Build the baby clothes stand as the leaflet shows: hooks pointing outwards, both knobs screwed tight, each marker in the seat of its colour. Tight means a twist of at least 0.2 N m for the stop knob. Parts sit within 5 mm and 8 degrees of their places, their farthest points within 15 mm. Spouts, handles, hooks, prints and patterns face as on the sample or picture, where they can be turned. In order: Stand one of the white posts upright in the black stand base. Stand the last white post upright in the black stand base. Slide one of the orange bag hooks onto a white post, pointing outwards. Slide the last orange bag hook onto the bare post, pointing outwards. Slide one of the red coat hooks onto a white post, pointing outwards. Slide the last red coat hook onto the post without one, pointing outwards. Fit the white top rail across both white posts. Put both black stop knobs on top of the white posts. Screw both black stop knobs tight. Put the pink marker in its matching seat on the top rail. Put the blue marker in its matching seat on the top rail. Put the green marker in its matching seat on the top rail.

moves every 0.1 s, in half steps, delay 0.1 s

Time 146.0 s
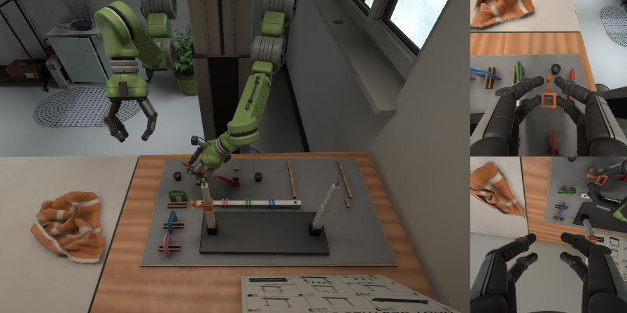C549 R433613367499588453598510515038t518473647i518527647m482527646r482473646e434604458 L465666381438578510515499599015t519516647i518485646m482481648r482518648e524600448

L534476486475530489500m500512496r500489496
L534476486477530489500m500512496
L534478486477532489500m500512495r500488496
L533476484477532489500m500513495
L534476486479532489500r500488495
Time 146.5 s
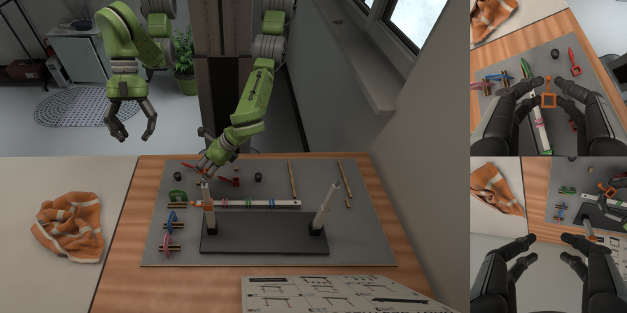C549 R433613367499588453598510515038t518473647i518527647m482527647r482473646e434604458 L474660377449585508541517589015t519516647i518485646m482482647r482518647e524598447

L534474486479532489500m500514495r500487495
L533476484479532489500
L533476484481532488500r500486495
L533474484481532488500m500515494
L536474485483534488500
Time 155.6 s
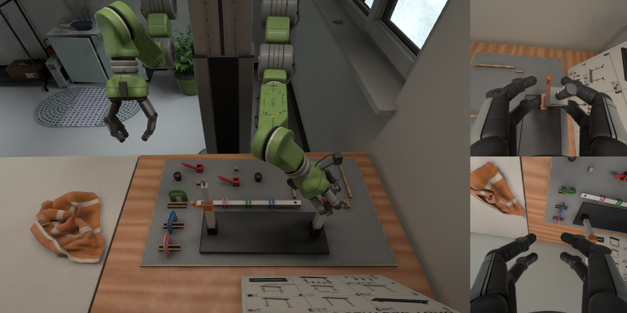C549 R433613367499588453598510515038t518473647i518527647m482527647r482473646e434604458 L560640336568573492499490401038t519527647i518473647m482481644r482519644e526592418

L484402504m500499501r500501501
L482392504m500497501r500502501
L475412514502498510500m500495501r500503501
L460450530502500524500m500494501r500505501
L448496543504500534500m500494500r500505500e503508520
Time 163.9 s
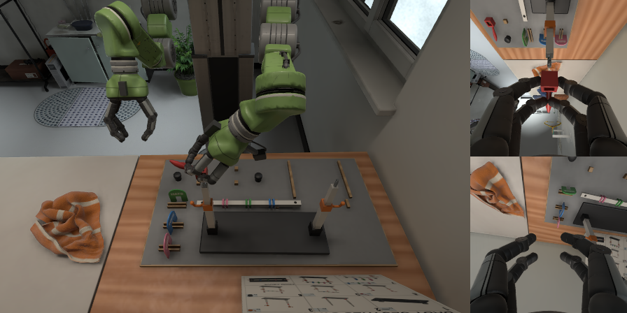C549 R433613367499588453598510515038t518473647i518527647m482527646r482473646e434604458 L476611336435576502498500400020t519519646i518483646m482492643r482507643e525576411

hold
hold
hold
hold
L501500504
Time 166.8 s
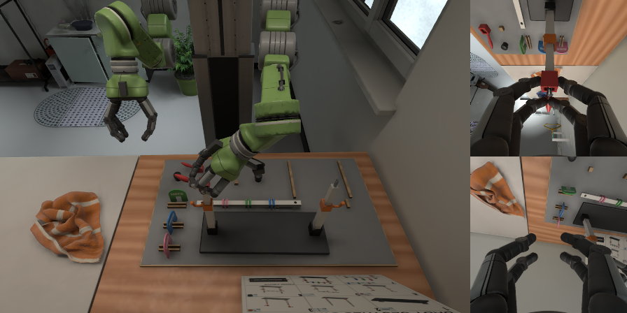C549 R433613367499588453598510515038t518473647i518527647m482527647r482473646e434604458 L476623337435576501498500400020t519519646i518483646m482492643r482507643e525582413

L501550504
L500552502
L500548502
L500538502
L501530504
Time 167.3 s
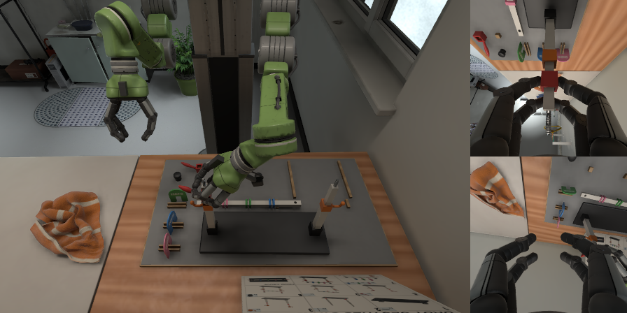C549 R433613367499588453598510515038t518473647i518527647m482527647r482473646e434604458 L476636337435576502498500400020t519519646i518483646m482492643r482507643e525585413

L501520504t500494498i500509497
L500510502t500498499i500503499
L500502502t500501500i500499500m500499500r500501500
Lt500501500i500499500m500498500r500502500
Lt500502500i500498500m500497500r500503500
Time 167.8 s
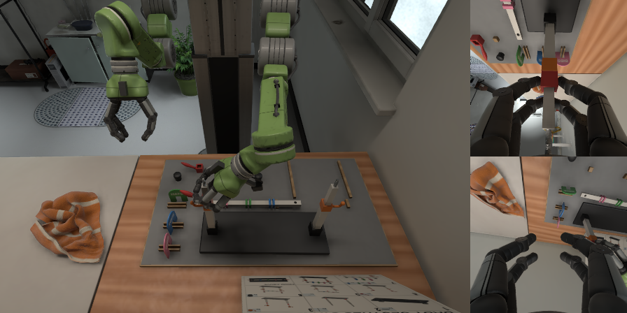C549 R433613367499588453598510515038t518473647i518527647m482527646r482473646e434604458 L476639337435576501498500400023t519520646i518481646m482491643r482507643e525585413

Lt500502500i500498500m500497500r500503500
Lt500506500i500494500m500492501r500509501
Lt500506500i500493500m500487503r500514503
Lt500504500m500487503r500514503
Lm500491502r500510502
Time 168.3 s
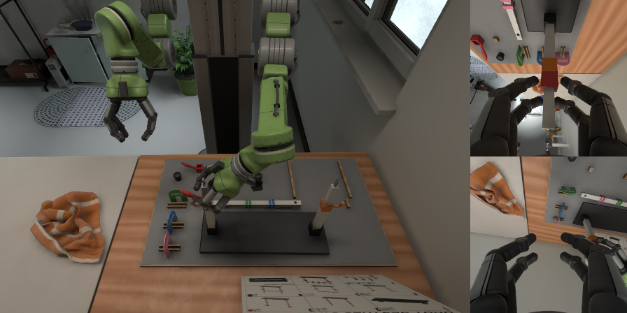C549 R433613367499588453598510515038t518473647i518527647m482527646r482473646e434604458 L476639337435576501498500400037t519527646i518474646m482479645r482521645e525585413

Lm500495501r500506501
Lm500497501
Lr500502501
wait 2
L517480502
L534460504
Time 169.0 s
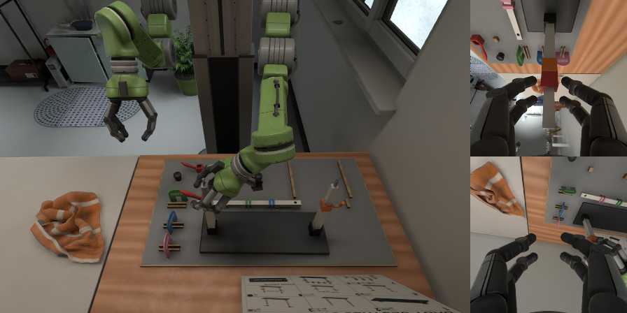C549 R433613367499588453598510515038t518473647i518527647m482527646r482473646e434604458 L477639337435576501498500400038t519527646i518473646m482473647r482527647e526585413

L551440508
L561438523
L558450554
L549476587501500498500e521546571
L531500608501500496500e513556589
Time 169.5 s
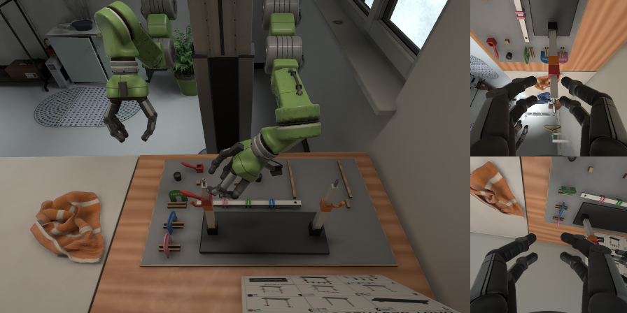C549 R433613367499588453598510515038t518473647i518527647m482527646r482473646e434604458 L488627341435576500499499400038t519527646i518473646m482473647r482527647e531587418

L513516610e505556591
L487538602501502498500
L464558591
L448568578501500498500
L443570571501500498500
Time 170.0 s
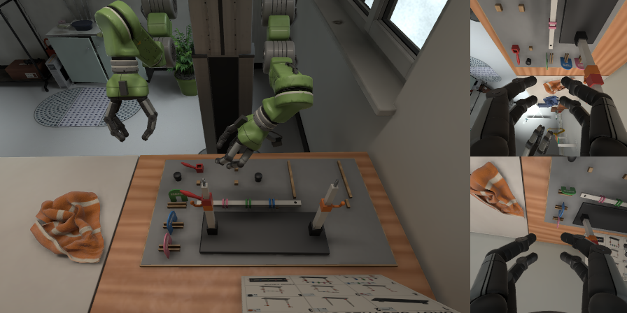C549 R433613367499588453598510515038t518473647i518527647m482527646r482473646e434604458 L488634369438578500499499400038t519527646i518473646m482473647r482527647e530604446

L440570569501500498500
L440570569501500498500
L442572569501500496500
L442570569
L442570567500500498500
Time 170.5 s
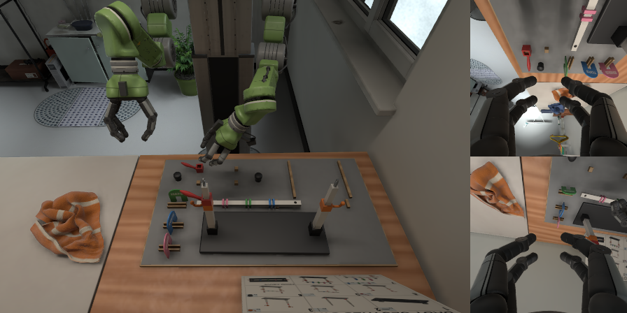C549 R433613367499588453598510515038t518473647i518527647m482527646r482473646e434604458 L473653385441580500499500400038t519527646i518473646m482473647r482527647e528611461

L443570565500498498500
L454564556
L465558545500498498500
L478550530
L488544517
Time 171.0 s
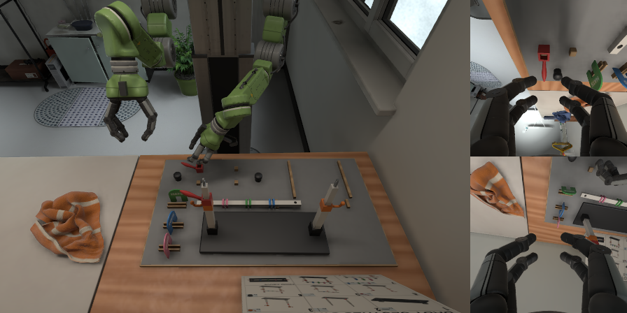C549 R433613367499588453598510515038t518473647i518527647m482527646r482473646e434604458 L461670399442582500501500400038t519527646i518473646m482473647r482527647e528615470

L496534507
L499526504
hold
L500504502
hold
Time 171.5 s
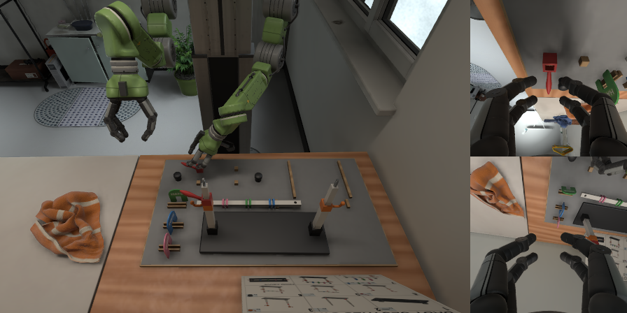C549 R433613367499588453598510515038t518473647i518527647m482527646r482473646e434604458 L459676400442582500501500400038t519527646i518473646m482473647r482527647e528615470

hold
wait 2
L500498500
hold
L500498500
hold
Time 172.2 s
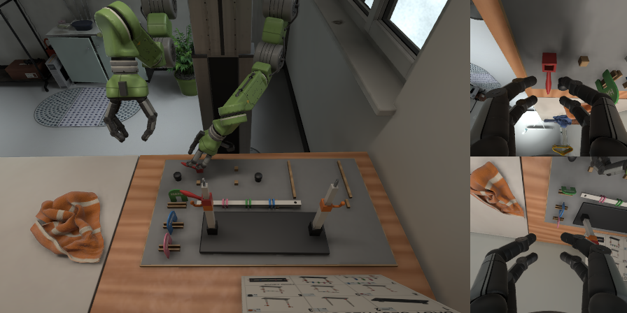C549 R433613367499588453598510515038t518473647i518527647m482527647r482473646e434604458 L459676400442582500501500400038t519527646i518473646m482473647r482527647e528615470

hold
hold
L502518501500502498500
L502536501
L502540501
L500534500t500498500i500502500m500503500r500497500
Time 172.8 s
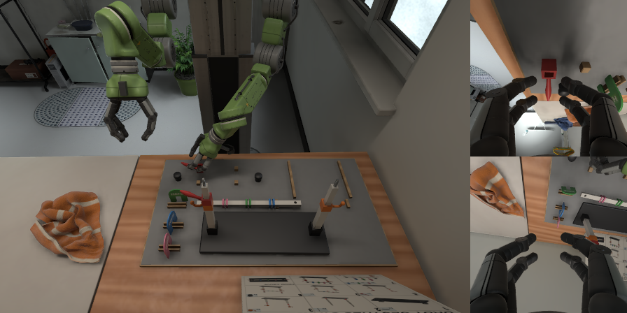C549 R433613367499588453598510515038t518473647i518527647m482527646r482473646e434604458 L459682400443582500500500400038t519527646i518473646m482473647r482527647e528616468

L500526502t500499500
L500520502t500495499i500508498m500508498r500492498
L500510502t500497500i500503500m500502500r500498500
Li500504500m500504499r500496499
Li500499501m500498501r500502501
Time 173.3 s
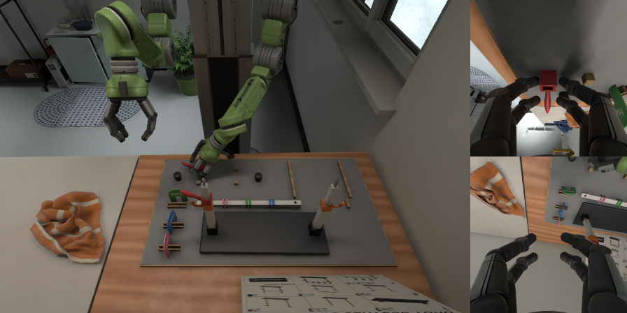C549 R433613367499588453598510515038t518473647i518527647m482527646r482473646e434604458 L459687400443582500500500400028t519523646i518479646m482479646r482521646e527616468

Lt500499500i500502500m500503500r500497500
Lt500495499i500508498m500508498r500492498
Lt500496500i500504500m500504500r500496500
Lt500497501i500500501m500503501r500497501
Lt500501500i500500501m500498501r500501501
Lt500498499i500506498m500504499r500496499
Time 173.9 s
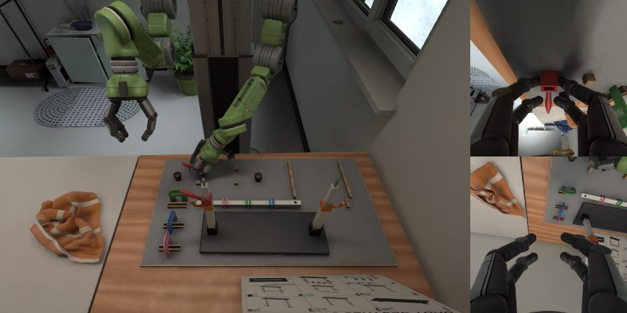C549 R433613367499588453598510515038t518473647i518527647m482527646r482473646e434604458 L459687400443582500500500400024t519520647i518480647m482483646r482517646e527616468

Lt500494497i500511496m500509496r500491496
Li500511496
Lt500493498i500511496m500507497r500493497
L500490502m500503499r500497499
L500482502i500511497m500502500
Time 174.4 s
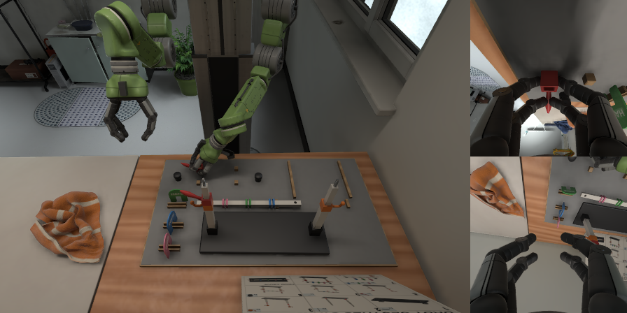C549 R433613367499588453598510515038t518473647i518527647m482527646r482473646e434604458 L459686400443582500500500400020t519519646i518482646m482492642r482508642e527616468

L500474502
L500468500
L500468500
L500472502
L500476502
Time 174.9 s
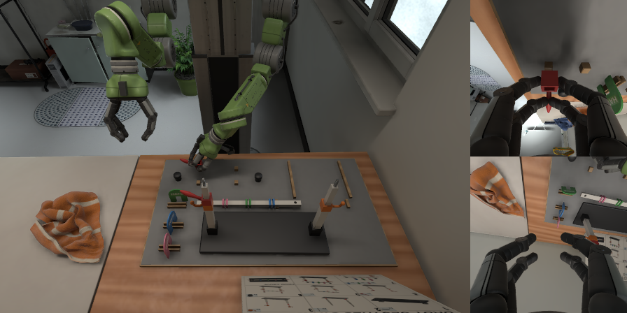C549 R433613367499588453598510515038t518473647i518527647m482527647r482473646e434604458 L459679400443582500500500400020t519519646i518483646m482493643r482508643e528616469

L500480502
hold
L500496502
hold
hold
L506476499500498500500
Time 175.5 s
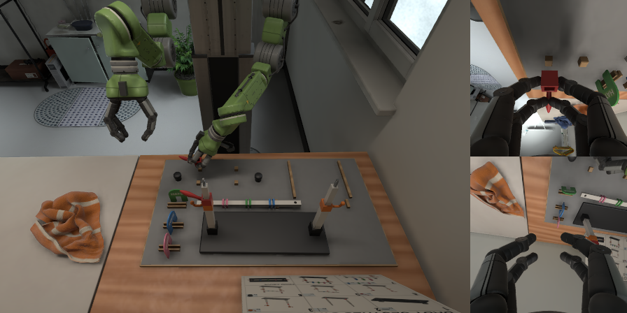C549 R433613367499588453598510515038t518473647i518527647m482527646r482473646e434604458 L459677400443582500500500400020t519519646i518483646m482493643r482508643e528615469

L513454495500492500500
L523448486498480500500
L535458482498468500500
L542466478498462499500
L544468475498460499500
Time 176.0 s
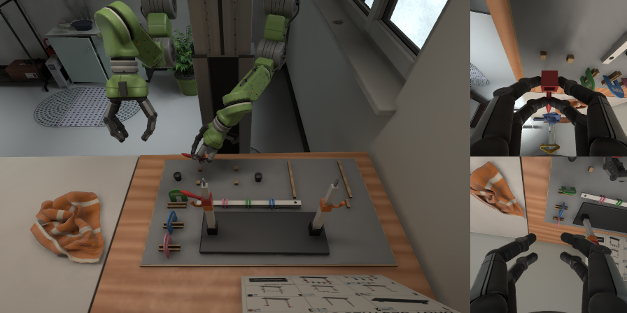C549 R433613367499588453598510515038t518473647i518527647m482527646r482473646e434604458 L466666396444582488520499402020t519519646i518483646m482493643r482508643e531614475

L543470473498460500500
L543472473498460500500
L542472476498460500500
L542472476498460499500
L544470475498460499500
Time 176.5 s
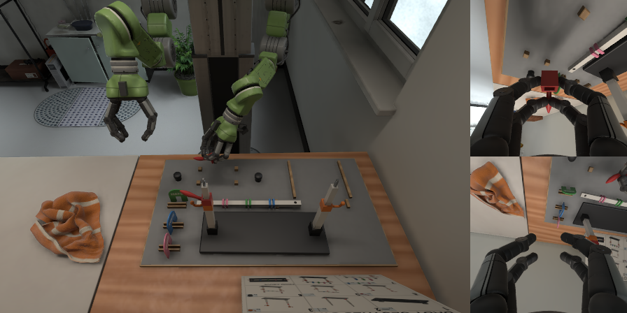C549 R433613367499588453598510515038t518473647i518527647m482527646r482473646e434604458 L477659389452582468553498415020t519519646i518483646m482493643r482508643e533613481

L543470473496460499500
L544472475496458501500
L541470474498458500500
L541472474498460499500
L541470474498460499500
